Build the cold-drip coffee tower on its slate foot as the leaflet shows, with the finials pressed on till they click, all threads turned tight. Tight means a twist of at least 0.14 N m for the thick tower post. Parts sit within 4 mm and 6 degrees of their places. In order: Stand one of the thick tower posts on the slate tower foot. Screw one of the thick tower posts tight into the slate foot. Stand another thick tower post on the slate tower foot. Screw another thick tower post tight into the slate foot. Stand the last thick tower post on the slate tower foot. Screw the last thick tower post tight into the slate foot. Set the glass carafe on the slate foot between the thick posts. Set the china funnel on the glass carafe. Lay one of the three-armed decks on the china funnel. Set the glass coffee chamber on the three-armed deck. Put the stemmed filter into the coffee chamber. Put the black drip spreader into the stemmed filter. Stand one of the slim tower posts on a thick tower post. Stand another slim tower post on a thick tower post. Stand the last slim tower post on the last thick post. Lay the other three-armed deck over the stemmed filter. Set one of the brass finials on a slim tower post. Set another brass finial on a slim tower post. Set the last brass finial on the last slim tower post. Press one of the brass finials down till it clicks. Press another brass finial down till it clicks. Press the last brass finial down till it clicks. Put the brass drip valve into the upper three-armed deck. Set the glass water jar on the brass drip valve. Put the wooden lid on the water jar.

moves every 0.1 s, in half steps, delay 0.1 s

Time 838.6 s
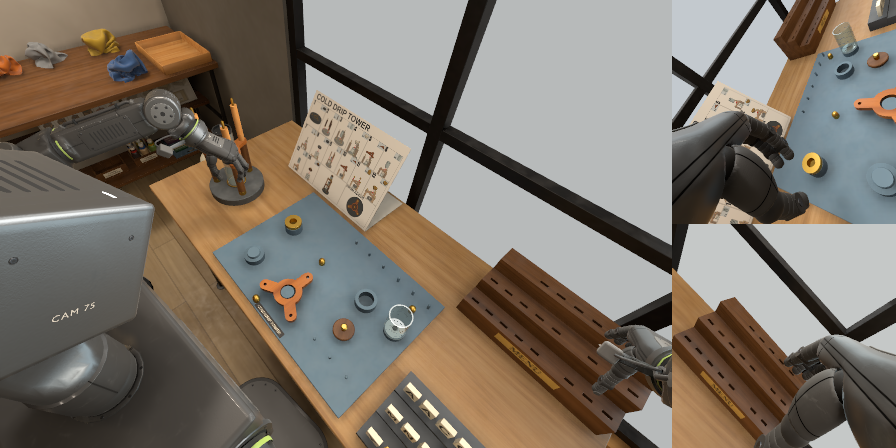C551 R608620283500600500566500575081t513490603i518589604m503590605r489590602l476588586e558591201 L443636391499600500400499503033t512483604i520438605m505438605r492466555l482467550e355601360

L573578423498548500500
L573582425498548500500e557490549
Re500494502 L573586427498548498500e569488555
L575588427498548498500
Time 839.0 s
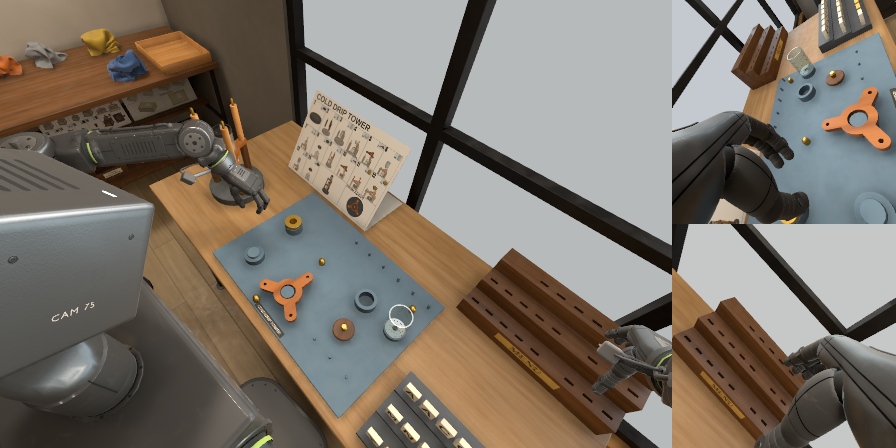C551 R608620283500600500566500575081t513490603i518589604m503590605r489590602l476588586e558590201 L458652377499600500406499535033t512483604i520438605m505438605r492466555l482467550e364600368

L575592429500548498500
L575594431500548498500
L573596431500546498500
L573594433498546498500
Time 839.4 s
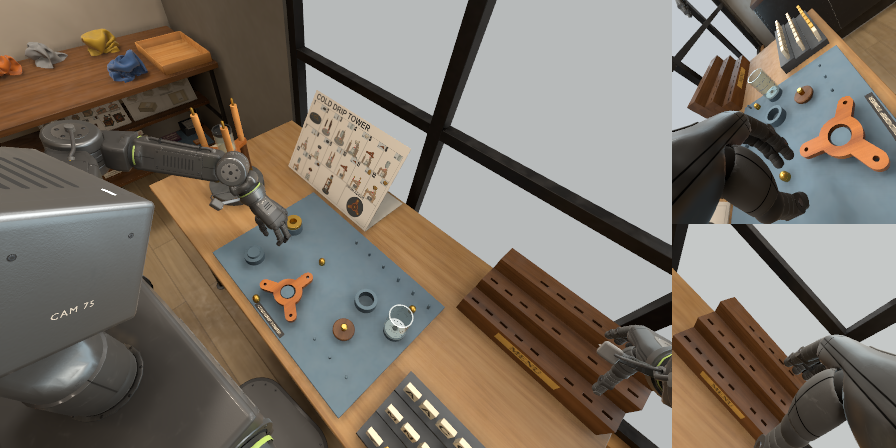C551 R608620283500600500566500575081t513490603i518589604m503590605r489590602l476588586e558590201 L469666367499600500418499558033t512483604i520438605m505438605r492466555l482467550e381601378

L573594433498546498500e623538536
L569592435500544498500e624540526
L555582447500536498500
L539564461500526498500
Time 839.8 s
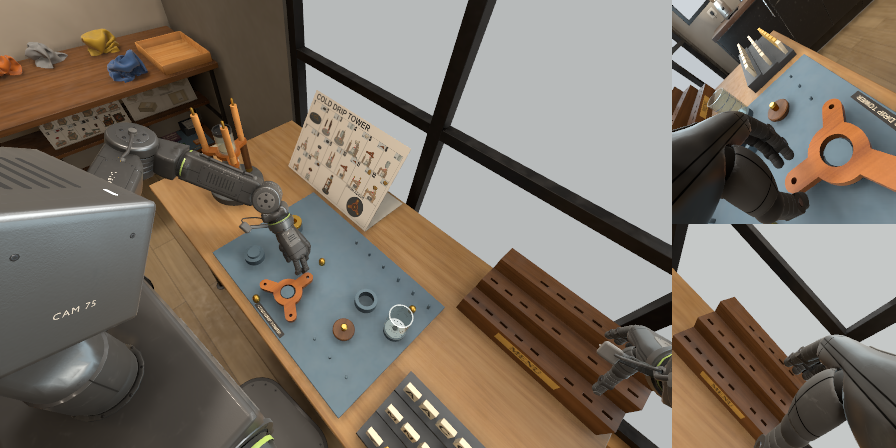C551 R608620283500600500566500575081t513490603i518589604m503590605r489590602l476588586e558590201 L482682357499600499436500577033t512483604i520438605m505438605r492466555l482467550e402607383

L520540478500514498500
hold
L500506496
L498500498
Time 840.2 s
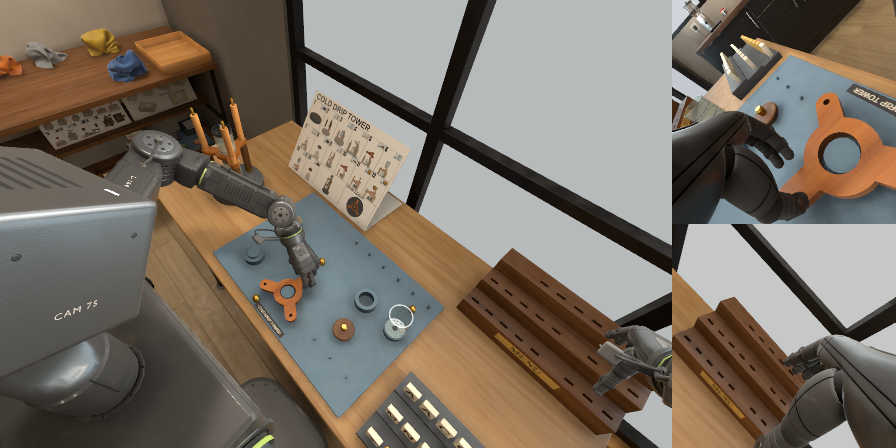C551 R608620283500600500566500575081t513490603i518589604m503590605r489590602l476588586e558590201 L484687354499600499441500581033t512483604i520438605m505438605r492466555l482467550e407611383

hold
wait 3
L496500502
hold
hold
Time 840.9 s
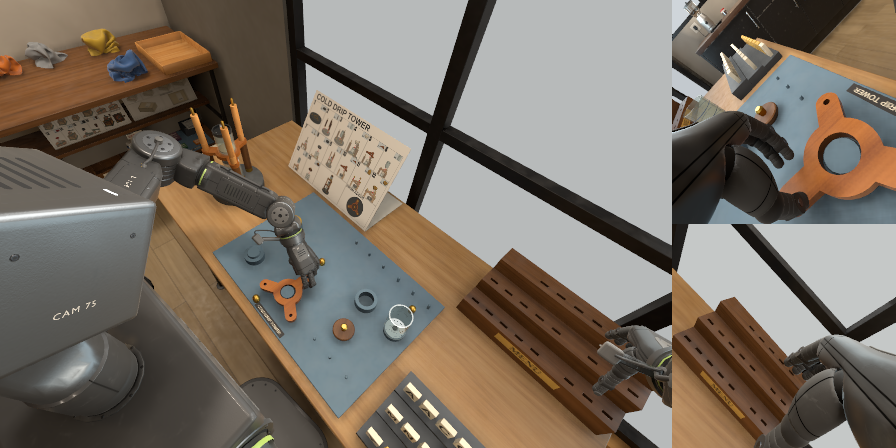C551 R608620283500600500566500575081t513490603i518589604m503590605r489590602l476588586e558590201 L484687354500600499441500581033t512483604i520438605m505438605r492466555l482467550e407611383

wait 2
Lt500503501i500496501m500499501r500500501
Lt500511502i500488502m500492502r500502510l501502504
Lt500520501i499479501m499482502r498491534l501499522
Lt500523498i498479498m499478500r497466545l497479538
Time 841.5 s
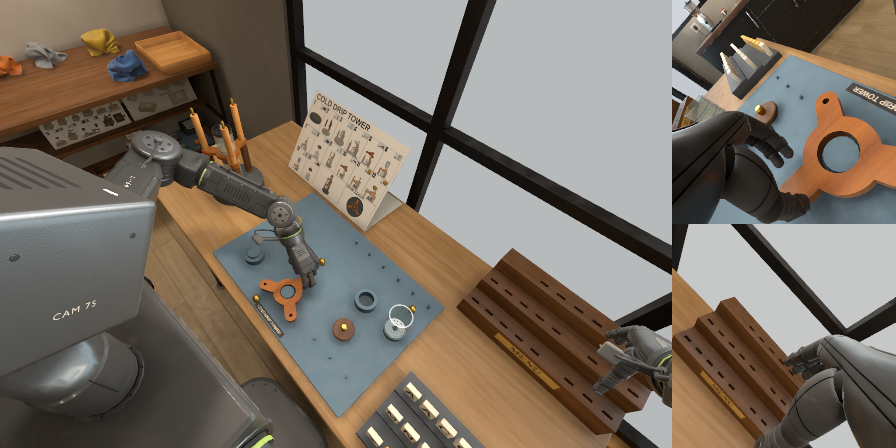C551 R608620283500600500566500575081t513490603i518589604m503590605r489590602l476588586e558590201 L484687354500600499441500581053t512494606i520426607m505430607r492468569l483469557e407611383

Lt500517497i498485497m499480498r497444534l493450532
Lr499458514l493452516
Lr501478500l497467499
Lr501490498l500486495
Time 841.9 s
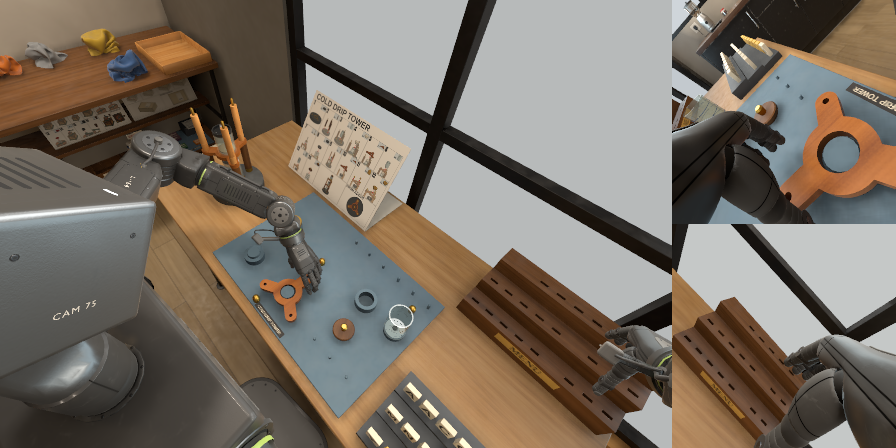C551 R608620283500600500566500575081t513490603i518589604m503590605r489590602l476588586e558590201 L484687354500600499441500581081t512510603i518412605m504411605r489418603l476422590e407611383

Lt500498501i500503501m500503500r500500499l501509502
L498506500502500500500t500492501i500509501m500509500r500508500l501510504
L498514500t500489501i500512501m500513500r500512500l501507503
L498520500502502500500t500488501i500512500m500513500r500511500l500506501
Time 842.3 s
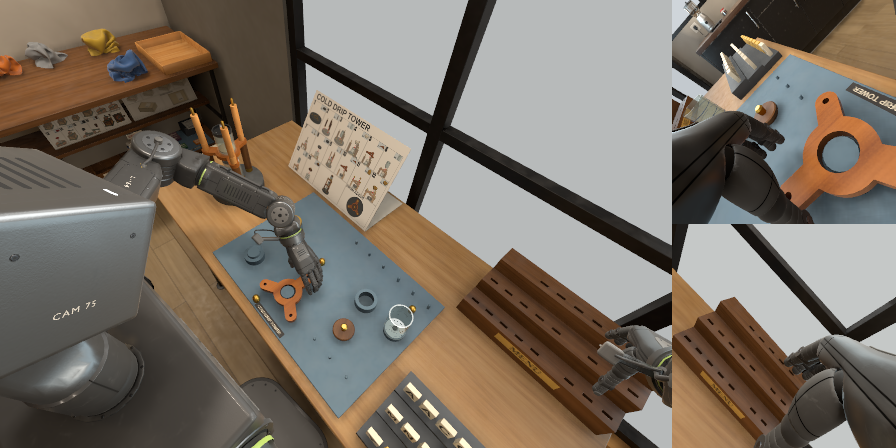C551 R608620283500600500566500575081t513490603i518589604m503590605r489590602l476588586e558590201 L484688354499600500441500581077t512507604i517418606m504416605r490420602l477425591e407611383

L498522498i500510499m499512500r500510500
L498522498502502498500i500509500m499505500r500505500
L498522500t500497498i500505500m500505500r500504500
L498514500t500493499i500503500m500504500
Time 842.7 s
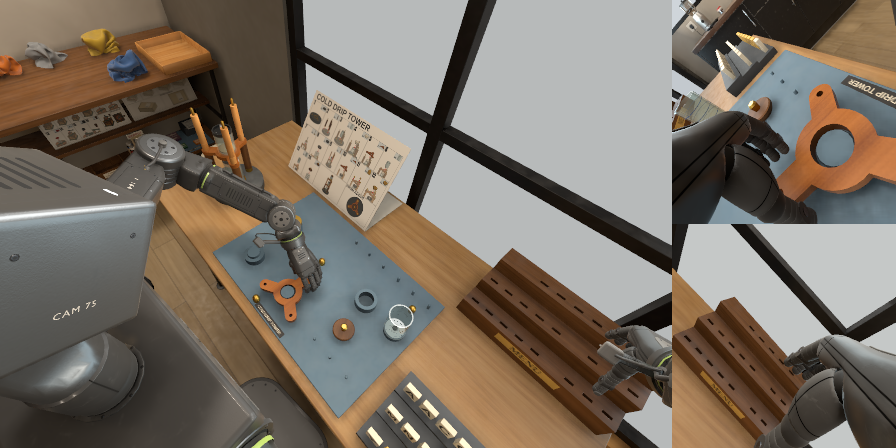C551 R608620283500600500566500575081t513490603i518589604m503590605r489590602l476588586e558590201 L484692354500600501442499581054t512496605i517431605m503428605r490430602l477430592e408613383

Li500505500
Lt500499500i500501500
Lt500497500i500501500
Lt500499500i500498500
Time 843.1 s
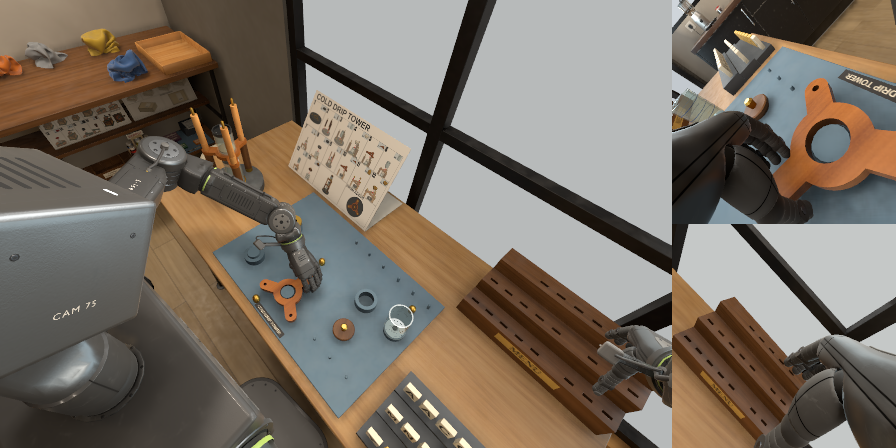C551 R608620283500600500566500575081t513490603i518589604m503590605r489590602l476588586e558590201 L484693354500600501442499581044t512489604i517433605m503432605r490432602l477430592e408614383

Lt500497500i500503500m500503500r500503500l500502500
Lt500495500i500505500m500505500r500505500l500504500
Lr500505500
Lt500495500i500505500m500505500r500505500l500504500
Lt500496500i500505500m500505500r500506500l500504500
Lt500496500i500505500m500505500r500506500l500504500
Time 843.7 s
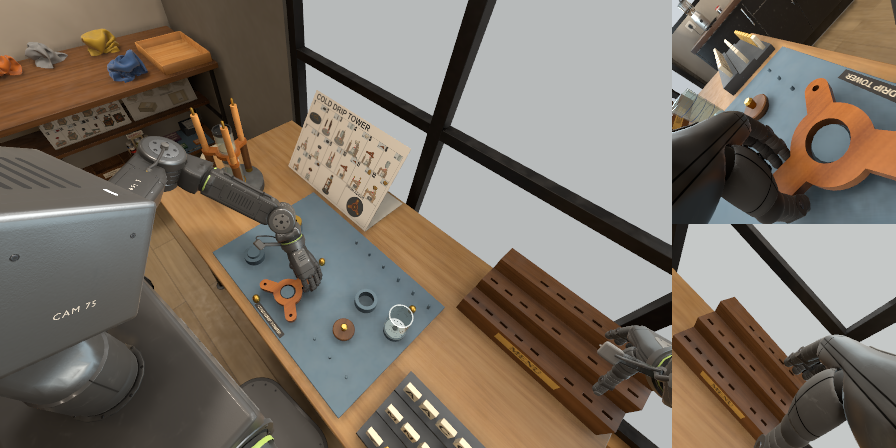C551 R608620283500600500566500575081t513490603i518589604m503590605r489590602l476588586e558590201 L484693354500600501442499581033t512484604i517439605m503438605r490438602l477435592e408614383

Lt500496500i500505500m500505500r500506500l500504500
Lt500501500i501500500m500505500r500506500l500505500
Lt500501500m500505500r500506500
Lt500495499i500503499m500500499l501507500
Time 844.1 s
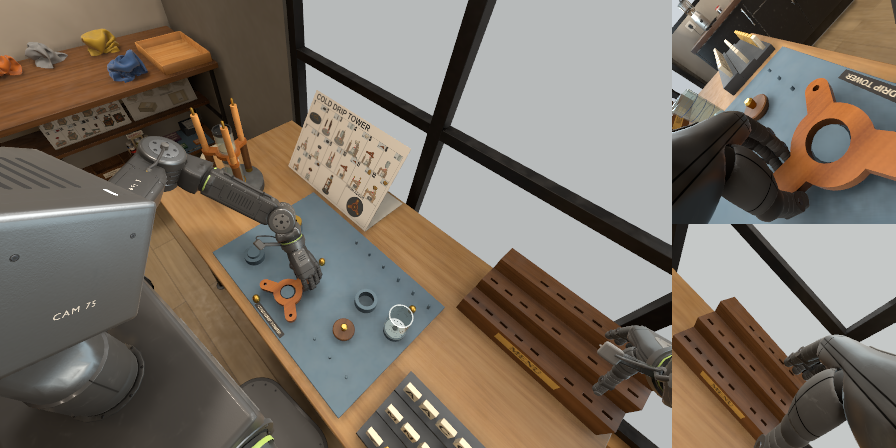C551 R608620283500600500566500575081t513490603i518589604m503590605r489590602l476588586e558590201 L484693354500600501442499581029t513484605i518442605m503444605r490446603l476441592e408614383

Lt501484497i499508498m500500499
Lt502476494i499512497m500502499r500503499
Lt502475493i499512497m500505499r500504498
Li500513497m500506498r500505498l500501500
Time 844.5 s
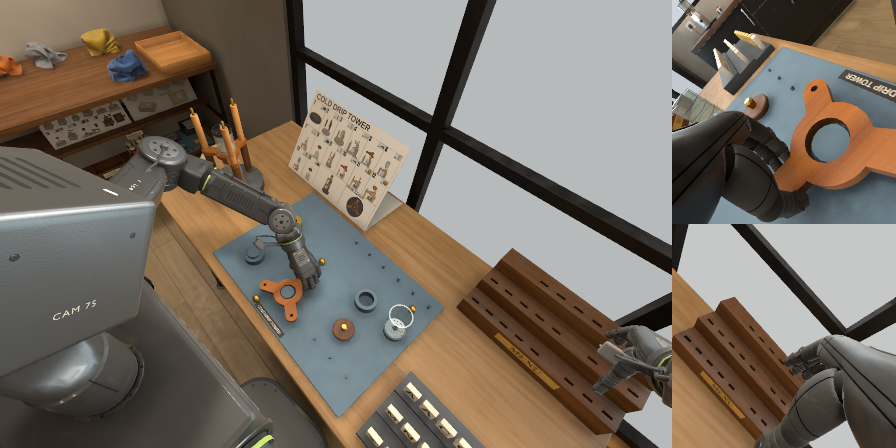C551 R608620283500600500566500575081t513490603i518589604m503590605r489590602l476588586e558590201 L484693354500600501442499581025t513481605i517443605m503444605r489447603l477447592e408614383

Lt501477493
Lr501504499
L498496498i499513496
L498478498
L496456502500498500500
L492426512500490500500e474456504
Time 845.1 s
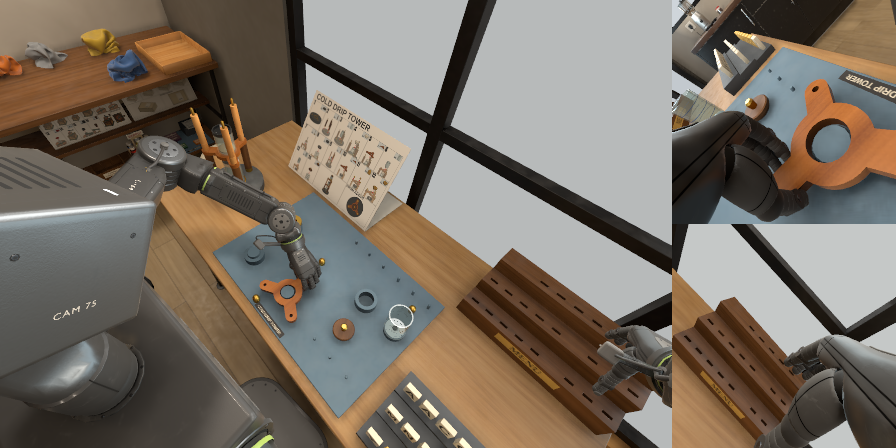C551 R608620283500600500566500575081t513490603i518589604m503590605r489590602l476588586e558590201 L484691354500600501442499581025t513481605i518443606m503444605r490447603l477447592e407613383

L484406526500478500500e456442503
L475394542500468500500
L469394554498460500500
L465398564498456502500
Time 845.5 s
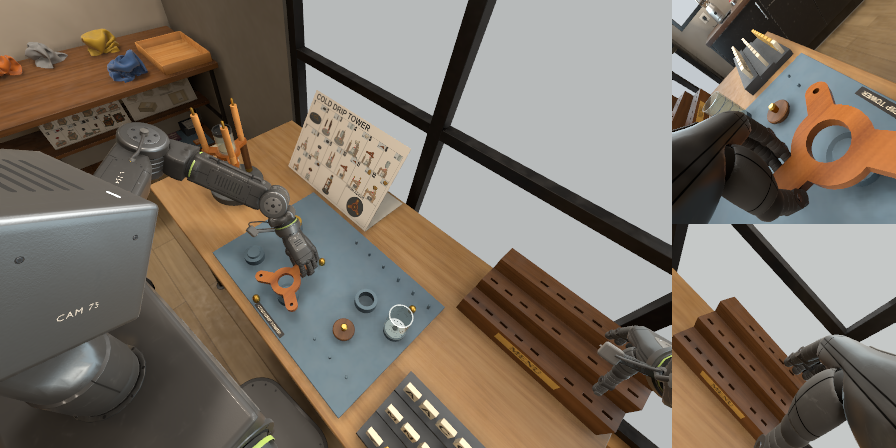C551 R608620283500600500566500575081t513490603i518589604m503590605r489590602l476588586e558591201 L482675359500600501431499573025t513481605i517443606m503444605r490447603l477447592e397603383

L463404571498454502500
L461408573498454502500
L461414573498454500500
L461416573500454500500e440476475
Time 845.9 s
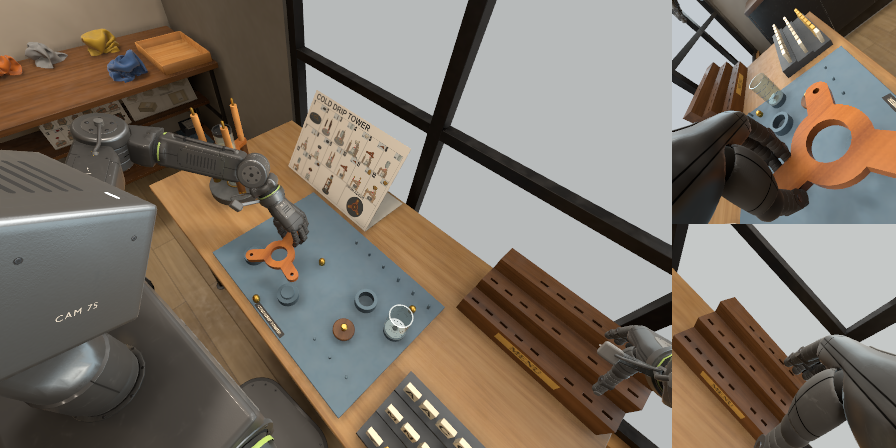C551 R608620283500600500566500575081t513490603i518589604m503590605r489590602l476588586e558591201 L475659372500600500414500551025t513481605i517443606m503444605r490447603l477447592e383598379

L459420573500454500500t500477493
L459422573500454500500
L457424573500454500500
L457426575500454500500
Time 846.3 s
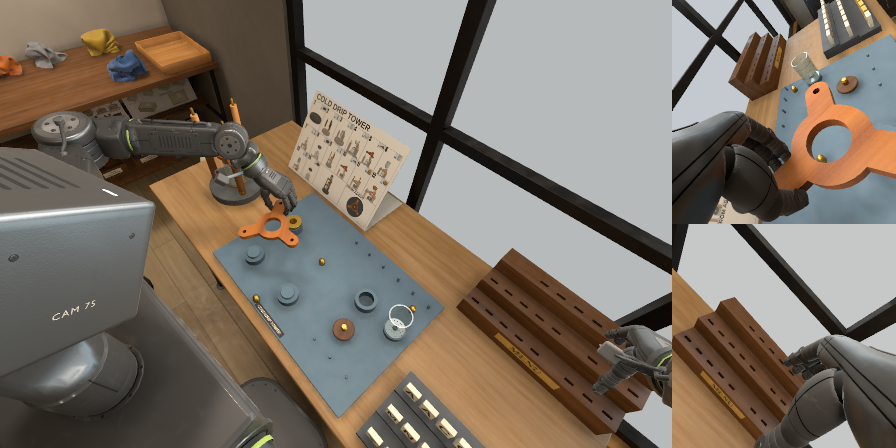C551 R608620283500600500566500575081t513490603i518589604m503590605r489590602l476588586e558590201 L468643386500600500402500522025t513481605i517443606m503444605r490447603l477447592e374595374

L457428575500454500500
L455432573500456500500
L453436573500456500500
L449440571500454500500
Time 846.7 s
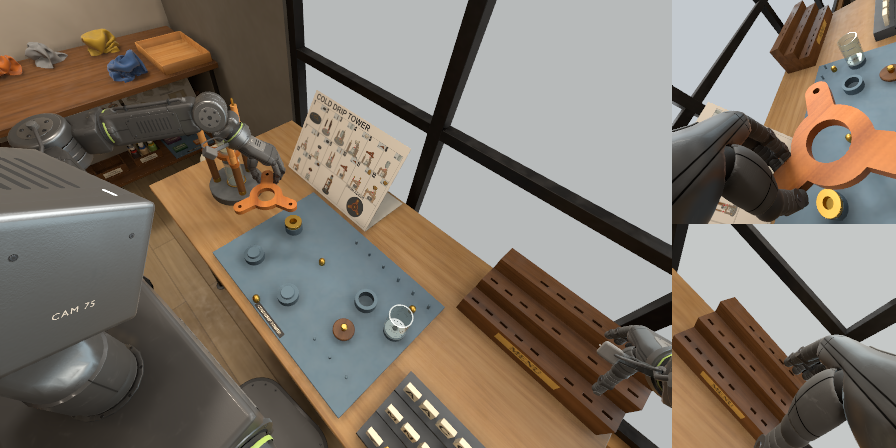C551 R608620283500600500566500575081t513490603i518589604m503590605r489590602l476588586e558590201 L461632398501600499400501498025t513481605i517443606m503444605r490447603l477447592e369595371

L447442571500454500500
L447446571500454500500
L445450571500454500500
L443454569500454500500t499477493
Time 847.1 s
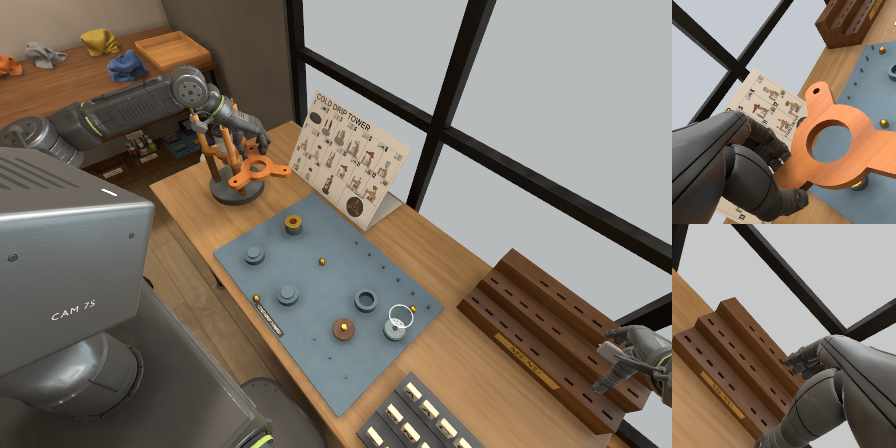C551 R608620283500600500566500575081t513490603i518589604m503590605r489590602l476588586e558590201 L452623410501600499405501470025t513481605i517443606m503444605r490447603l477447592e366595369

L441458569500454500500
L439464567500454500500
L439468567500454500500
L437472565500454500500
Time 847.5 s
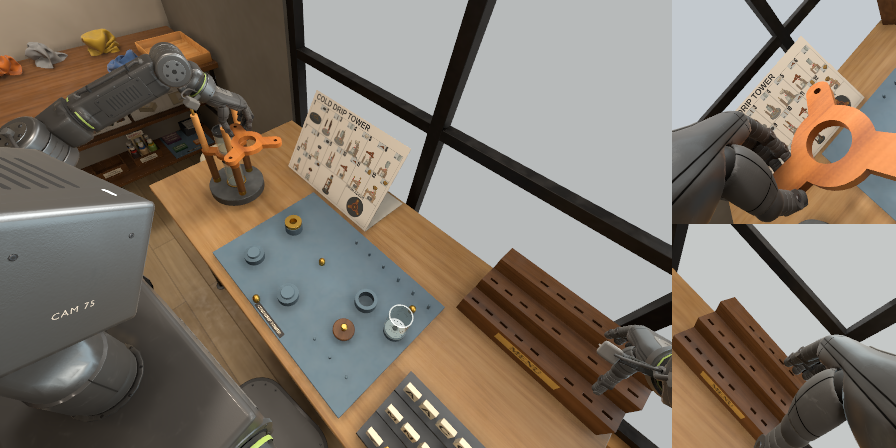C551 R608620283500600500566500575081t513490603i518589604m503590605r489590602l476588586e558590201 L442616422502600498417501445025t512481605i517443606m503444605r489446603l477447592e365594368

L435476565502454500500
L433480563502454500500
L433484563502454500500e502492500
L431488561500454500500e502486498
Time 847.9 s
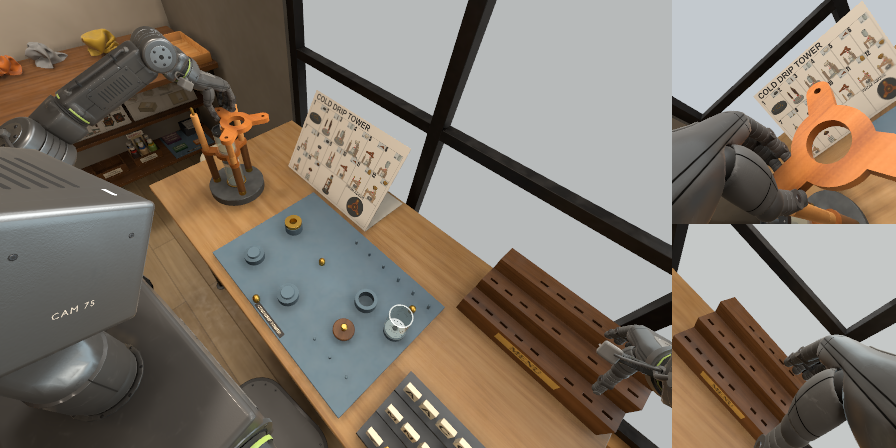C551 R608620284500600500566500575081t513490603i518589604m503590605r489590602l476588586e558590201 L429611435503600499438501422025t512481605i517443606m503444605r489446603l477447592e364594367

L431490561500454502500e506490504
L431494561502454502500e508490504
L433500561502454502500e512494510
L433508561502456500500e510494506
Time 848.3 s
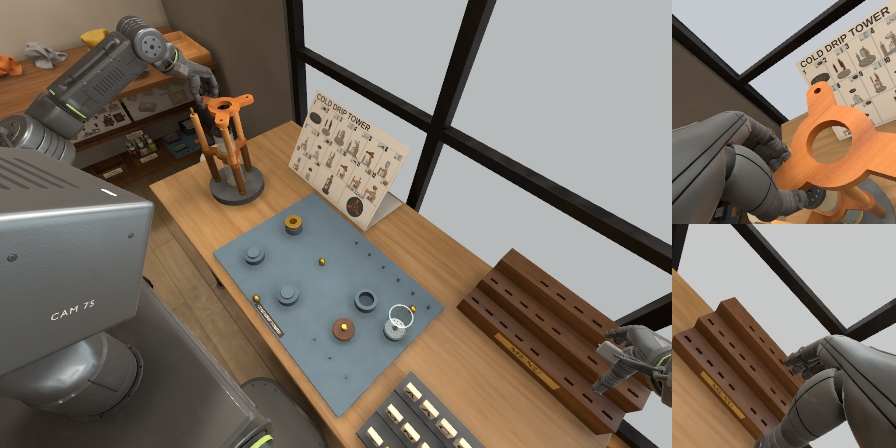C551 R608620284500600500566500575081t513490603i518589604m503590605r489590602l476588586e558590201 L419610445504600499459501409025t512481605i517443606m503444605r489446603l477447592e365592368

L437518557502458500500
L449530545502466500500
L466538530502476502500
L482528516
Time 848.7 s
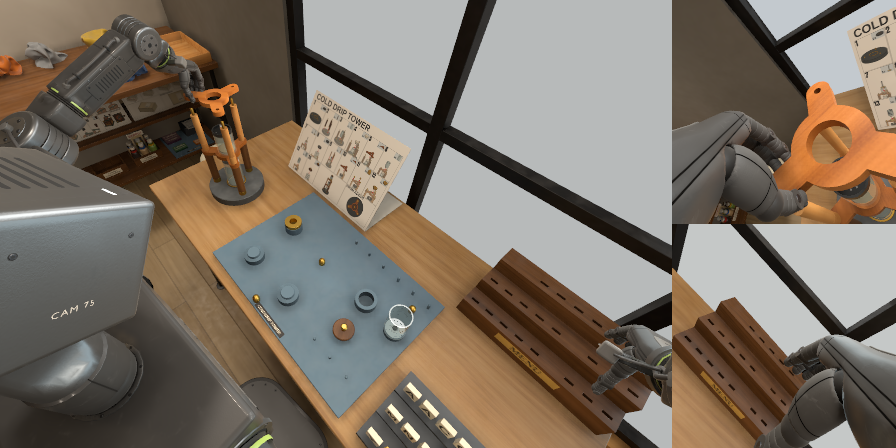C551 R608620284500600500566500575081t513490603i518589604m503590605r489590602l476588586e558590201 L408615455504600500483501401025t512481605i517443606m503444605r489446603l477447592e366593369

hold
L498502500502498500500
hold
hold
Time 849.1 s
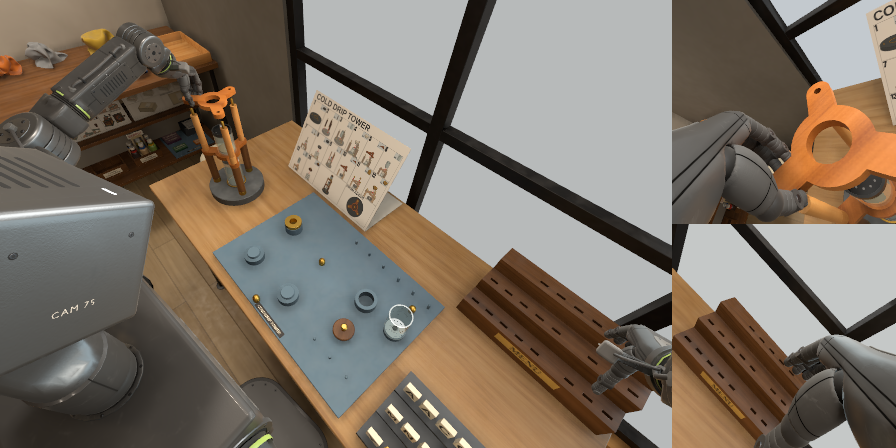C551 R608620284500600500566500575081t513490603i518589604m503590605r489590602l476588586e558590201 L407617456504600501485502401025t512481605i517443606m503444605r489446603l477447592e366593369

L500500496
L498504498
L498508498498498498500
L498510498498496496500
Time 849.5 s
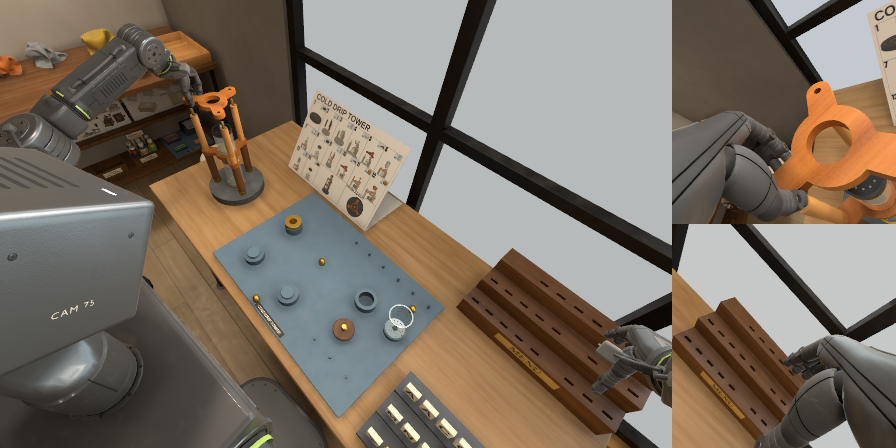C551 R608620284500600500566500575081t513490603i518589604m503590605r489590602l476588586e558590201 L407617456504600501485502401025t512481605i517443606m503444605r489446603l477447592e366593369

L498512498
L496512498500496496500
L496510498500498498500
L498506498
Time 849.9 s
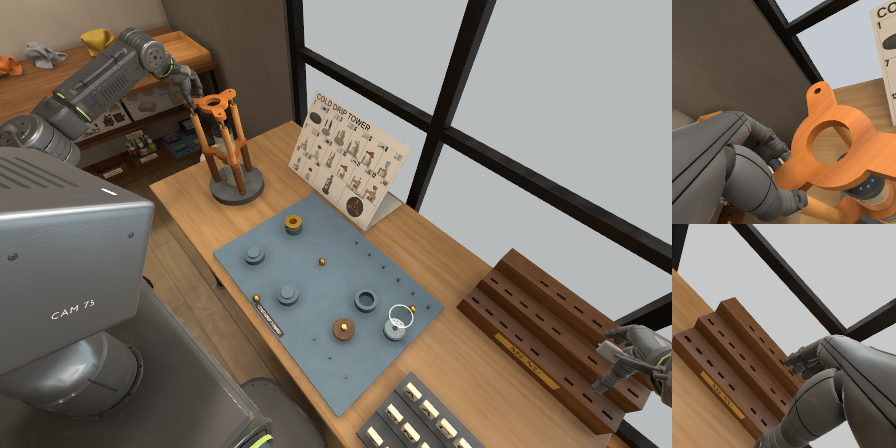C551 R608620284500600500566500575081t513490603i518589604m503590605r489590602l476588586e558590201 L407620456506600500488501401025t512481605i517443606m503444605r489446603l477447592e366594368

L500508498
L500510498
L500512498
L498512498
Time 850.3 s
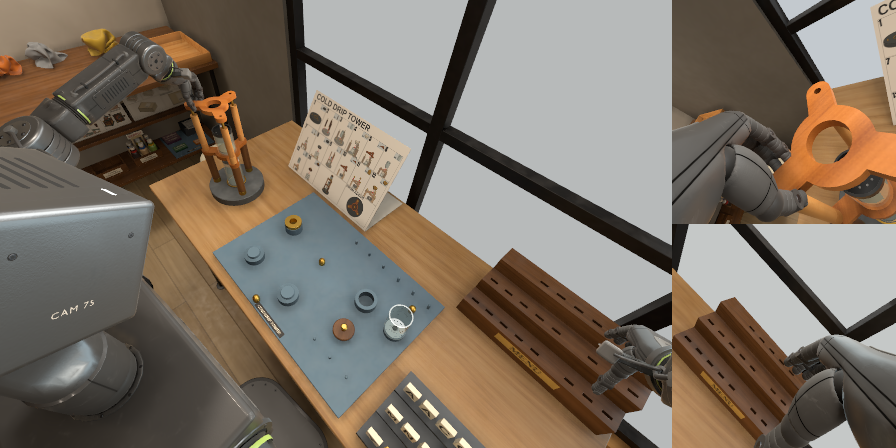C551 R608620284500600500566500575081t513490603i518589604m503590605r489590602l476588586e558590201 L407622456506600500488501401025t512481605i517443606m503444605r489446603l477447592e365594368

L498512496
L498512496
L500512498
L500512498
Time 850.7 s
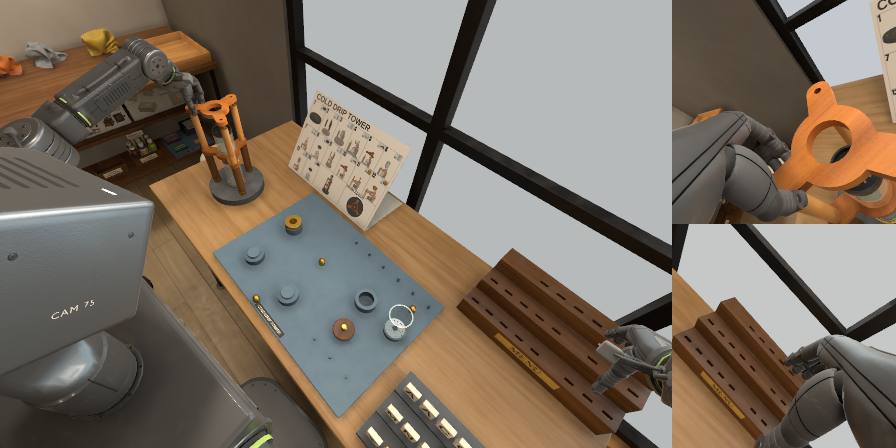C551 R608620284500600500566500575081t513490603i518589604m503590605r489590602l476588586e558590201 L407624456506600500488501401025t512481605i517443606m503444605r489446603l477447592e365595368

L500512498
L500512498
L498512498
L498510496
